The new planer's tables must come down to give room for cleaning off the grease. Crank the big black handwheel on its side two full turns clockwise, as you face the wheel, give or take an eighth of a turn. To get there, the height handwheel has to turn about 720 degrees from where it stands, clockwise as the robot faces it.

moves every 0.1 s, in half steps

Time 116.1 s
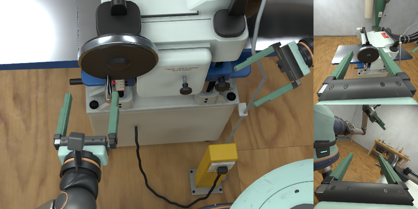C569 R560752354413508451452466581080e640791335 L478719334504528596599487499080e427752262

hold
L500510504496500497500
L498524510490502494500
L498544517483504489500
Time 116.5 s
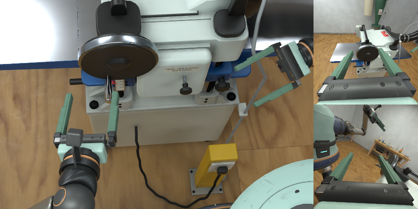C569 R560752354413508451452466581080e640791335 L477722336506533594599484499080e427753263

L499560523477504482500
L500572530473504478500
L500578530473504478500
L501582529473504478500
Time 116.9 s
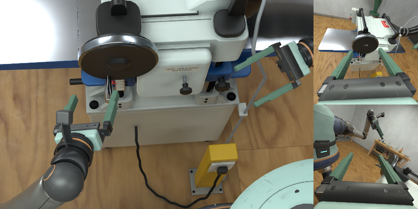C569 R559752354413508451452466581080e640791335 L477738342516548586595469500080e427763272

L502586530473504478500
L504592534475504477500
L505594536477504478500
L507598535478504480500
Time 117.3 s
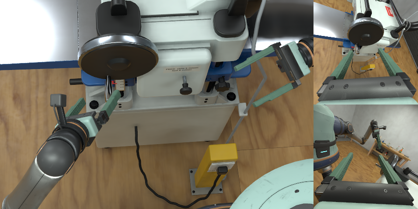C569 R559752354413508451452466581080e640791335 L478758350528560575588453504080e432780278

L506596533481504481500
L507598535485504481500
L505596536489504483500
L505590531493504486500
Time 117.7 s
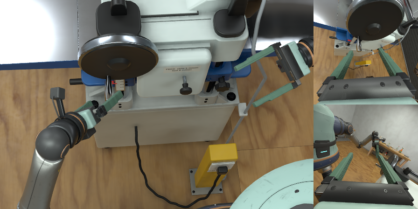C569 R559752354413508451452466581080e640791335 L479779357539563568581442507080e439796276

L505576527495504491500
L504560521497502495500
L501544515500502496500
L500526509
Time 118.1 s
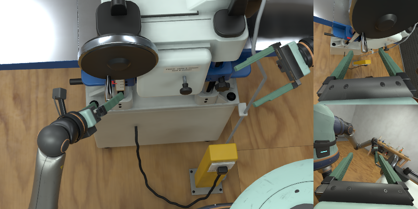C569 R560752354413508451452466581080e640791335 L479791362543561566578438506080e445804272

L500510504499500498500
hold
hold
L502502504500500500466
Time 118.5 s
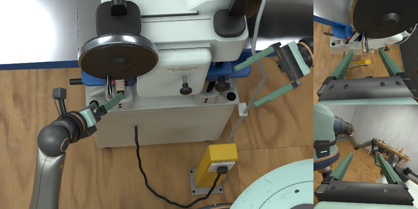C569 R559752354413508451452466581080e640791335 L480791362544562566578438506080e445804272

L511518521e511510512
L524536542500498500464
L528544551
L527542547501500502480
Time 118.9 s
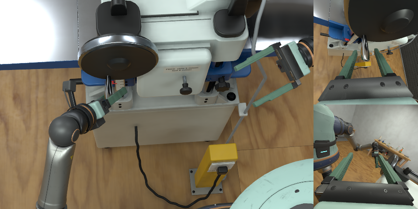C569 R559752354413508451452466581080e640791335 L484799371543562566578438507049e448807276

L521534536
L516524526
L509512513
hold
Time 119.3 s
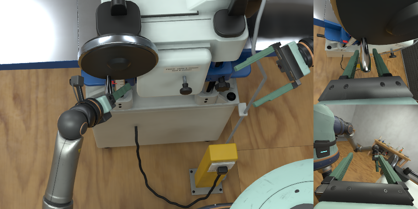C569 R559752354413508451452466581080e640791335 L487803375543562566578438507042e451808279

hold
L499500498500500500460
L500500500500500500460
L500500500500500500464
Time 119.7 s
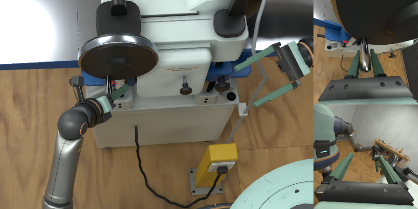C569 R559752354413508451452466581080e640791335 L487803375543562566579438507024e451808279

hold
hold
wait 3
L478486498
L458470497
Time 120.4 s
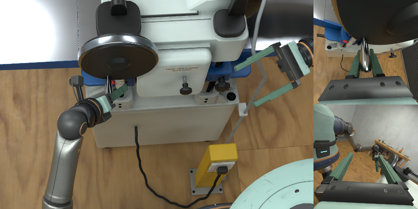C569 R560752354413507451452466581080e640791335 L486803375543563565579439507024e450808279

L435440496
L433416497
L447396498
L470388500e474446545
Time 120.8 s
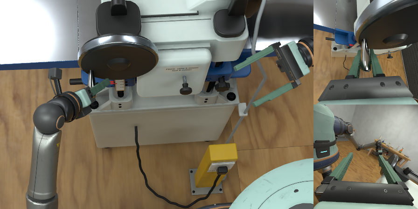C569 R559752354413508451452466581080e640791335 L474789374543562565579439507024e444800282

L502386504
L531390507
L561408509
L584430510501500497500
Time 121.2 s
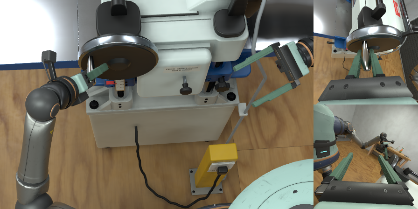C569 R559752354413508451451466581080e640791335 L477768374542562566579439507024e441788293

L605460511
L615486513
L615518513501502497500e541518549
L608544512
